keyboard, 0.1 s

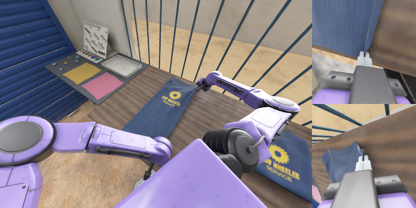R 332 604 630, -15 88 46, 76 40 -52, 4. L -18 607 125, -15 98 10, 81 19 -55, 4. Base. Head -35 52. Camera 636, 0 79 62, 100 0 0

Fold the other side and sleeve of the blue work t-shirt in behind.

R> x4 L> d1 f1 x3
